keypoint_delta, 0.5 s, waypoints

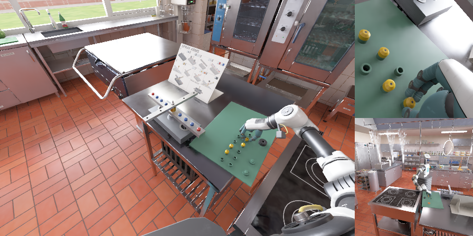R 355 589 465, 0 100 0, -85 0 53, 14, tips 15 32 124, 24 62 125, 6 62 125, -10 40 66, -22 39 60. Base. Head -17 44. Camera 622, 0 69 72, 100 0 0

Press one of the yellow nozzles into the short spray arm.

R500500500488500508512500493t502519493i499491497m500490496r500500497l501500497 B500500500 E500500
